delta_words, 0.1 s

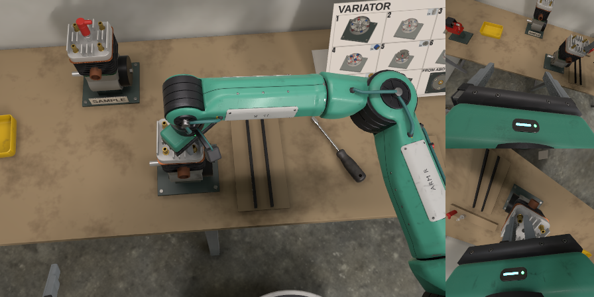R -70 862 346, 1 100 -1, -73 0 -69, 17. L -354 750 54, -16 64 76, 98 1 20, 110. Base. Camera 1113, -1 93 37, 100 1 0

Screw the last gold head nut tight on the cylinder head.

R away 1 ccw 23 close 17 L right 0 B500500500
